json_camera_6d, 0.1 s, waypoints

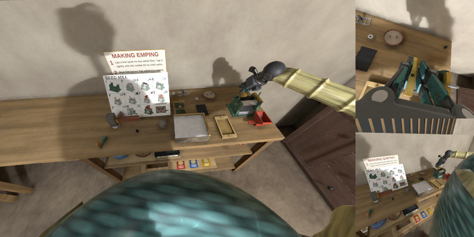R 432 -198 781, -6 9 99, 100 -7 6, 17. Camera 675, 0 -64 -77
{"arm": {"position": [0.432, -0.198, 0.781], "rotation": [-0.079, -0.993, 0.086, 0.995, -0.074, 0.065], "gripper": 0.017}}

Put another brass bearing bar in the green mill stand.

{"arm": {"position": [0.433, -0.197, 0.782], "rotation": [-0.095, -0.992, 0.084, 0.994, -0.090, 0.064], "gripper": 0.000}}
